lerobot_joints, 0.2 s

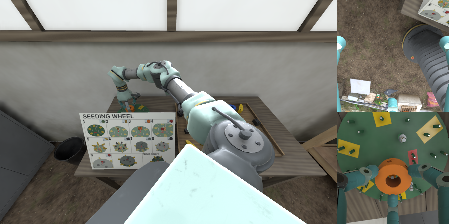R joints 88 31 -105 54 -109 92 86, 630 -314 912, -2 -1 -100, 4 100 -1, 49, tips 0 -32 146, 29 17 146, -28 16 146. L joints 118 35 -94 90 -112 127 -78, 496 190 1209, 0 0 -100, 0 -100 0, 142, tips 0 82 147, 71 -41 147, -71 -41 147. Torso joints 406. Base. Head -50 46. Camera 79 -62 1442, 44 -53 -72, -77 -64 0
{"right_j1.pos": 88.4, "right_j2.pos": 31.3, "right_j3.pos": -105.4, "right_j4.pos": 53.5, "right_j5.pos": -109.0, "right_j6.pos": 92.4, "right_j7.pos": 85.9, "right_grip.pos": 35, "right_thumb_x.pos": 0.0, "right_thumb_y.pos": -32.3, "right_thumb_z.pos": 146.4, "right_index_x.pos": 29.0, "right_index_y.pos": 16.7, "right_index_z.pos": 146.3, "right_middle_x.pos": -27.8, "right_middle_y.pos": 16.2, "right_middle_z.pos": 146.3, "left_j1.pos": 118.1, "left_j2.pos": 35.0, "left_j3.pos": -93.8, "left_j4.pos": 90.4, "left_j5.pos": -112.2, "left_j6.pos": 127.5, "left_j7.pos": -78.3, "left_grip.pos": 100, "left_thumb_x.pos": 0.0, "left_thumb_y.pos": 82.0, "left_thumb_z.pos": 146.6, "left_index_x.pos": 71.1, "left_index_y.pos": -41.1, "left_index_z.pos": 146.5, "left_middle_x.pos": -71.1, "left_middle_y.pos": -41.0, "left_middle_z.pos": 146.5, "t1.pos": 406.3, "forward.pos": 0.0, "left.pos": 0.0, "turn_left.pos": 0.0, "pan.pos": -50.0, "tilt.pos": 46.0}

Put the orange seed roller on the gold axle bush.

{"right_j1.pos": 86.0, "right_j2.pos": 30.5, "right_j3.pos": -104.9, "right_j4.pos": 51.6, "right_j5.pos": -108.9, "right_j6.pos": 90.4, "right_j7.pos": 85.3, "right_grip.pos": 24, "right_thumb_x.pos": 0.0, "right_thumb_y.pos": -23.2, "right_thumb_z.pos": 144.0, "right_index_x.pos": 17.9, "right_index_y.pos": 10.3, "right_index_z.pos": 142.7, "right_middle_x.pos": -17.0, "right_middle_y.pos": 9.4, "right_middle_z.pos": 142.4, "left_j1.pos": 118.1, "left_j2.pos": 35.0, "left_j3.pos": -93.8, "left_j4.pos": 90.4, "left_j5.pos": -112.2, "left_j6.pos": 127.5, "left_j7.pos": -78.3, "left_grip.pos": 100, "left_thumb_x.pos": 0.0, "left_thumb_y.pos": 82.0, "left_thumb_z.pos": 146.6, "left_index_x.pos": 71.1, "left_index_y.pos": -41.1, "left_index_z.pos": 146.5, "left_middle_x.pos": -71.1, "left_middle_y.pos": -41.0, "left_middle_z.pos": 146.5, "t1.pos": 406.3, "forward.pos": 0.0, "left.pos": 0.0, "turn_left.pos": 0.0, "pan.pos": -50.0, "tilt.pos": 45.9}
